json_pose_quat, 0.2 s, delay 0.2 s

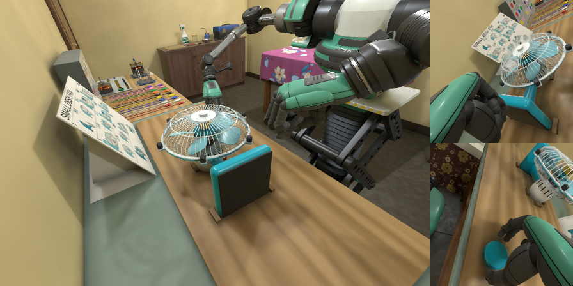R 373 -360 853, 0 2 -100, 34 94 2, 61, tips 15 9 124, 24 85 126, 6 84 125, -9 40 66, -21 39 60. L 509 139 1035, 16 -20 -97, -63 74 -26, 0, tips 21 -44 81, 18 -48 125, 6 -44 75, -10 -40 66, -22 -39 60. Base. Camera 762 363 1246, -36 -74 -57, -86 49 -9
{"right": {"position": [0.373, -0.360, 0.853], "rotation": [0.002, -0.173, -0.985, -0.012], "gripper": 0.061, "thumb": [0.015, 0.009, 0.124], "index": [0.024, 0.085, 0.126], "middle": [0.006, 0.084, 0.125], "ring": [-0.009, 0.040, 0.066], "little": [-0.021, 0.039, 0.060]}, "left": {"position": [0.509, 0.139, 1.035], "rotation": [0.040, -0.342, 0.931, -0.122], "gripper": 0.000, "thumb": [0.021, -0.044, 0.081], "index": [0.018, -0.048, 0.125], "middle": [0.006, -0.044, 0.075], "ring": [-0.010, -0.040, 0.066], "little": [-0.022, -0.039, 0.060]}, "base": [0.000, 0.000, 0.000]}

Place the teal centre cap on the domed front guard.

{"right": {"position": [0.373, -0.361, 0.848], "rotation": [0.000, -0.173, -0.985, -0.011], "gripper": 0.048, "thumb": [0.015, 0.015, 0.124], "index": [0.023, 0.078, 0.126], "middle": [0.006, 0.076, 0.125]}, "left": {"position": [0.508, 0.140, 1.035], "index": [0.017, -0.048, 0.124], "middle": [0.006, -0.044, 0.074]}}
